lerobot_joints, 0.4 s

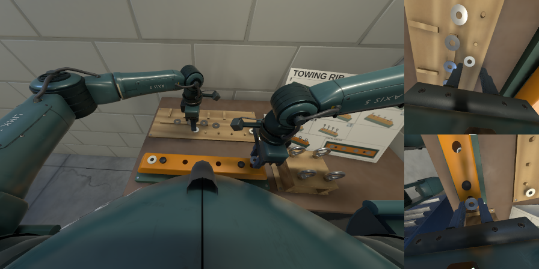R joints 115 47 -120 138 -87 70 -1, 298 -164 967, 0 0 -100, 100 -6 0, 29. L joints 84 16 -95 80 -94 83 -29, 496 33 908, -1 0 -100, -100 6 1, 40. Torso joints 416. Base. Head 0 52. Camera 105 0 1336, 62 0 -79, 0 -100 0
{"right_j1.pos": 115.1, "right_j2.pos": 46.9, "right_j3.pos": -120.4, "right_j4.pos": 137.8, "right_j5.pos": -86.7, "right_j6.pos": 69.9, "right_j7.pos": -1.0, "right_grip.pos": 26, "left_j1.pos": 83.7, "left_j2.pos": 15.7, "left_j3.pos": -94.6, "left_j4.pos": 79.7, "left_j5.pos": -94.5, "left_j6.pos": 82.9, "left_j7.pos": -28.8, "left_grip.pos": 37, "t1.pos": 415.6, "forward.pos": 0.0, "left.pos": 0.0, "turn_left.pos": 0.0, "pan.pos": 0.1, "tilt.pos": 52.0}

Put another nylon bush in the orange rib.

{"right_j1.pos": 114.9, "right_j2.pos": 46.9, "right_j3.pos": -120.6, "right_j4.pos": 138.4, "right_j5.pos": -87.2, "right_j6.pos": 69.8, "right_j7.pos": 0.1, "right_grip.pos": 18, "left_j1.pos": 83.4, "left_j2.pos": 14.6, "left_j3.pos": -94.6, "left_j4.pos": 77.9, "left_j5.pos": -94.9, "left_j6.pos": 82.4, "left_j7.pos": -29.5, "left_grip.pos": 37, "t1.pos": 415.6, "forward.pos": 0.2, "left.pos": 0.0, "turn_left.pos": 0.0, "pan.pos": 0.2, "tilt.pos": 51.9}
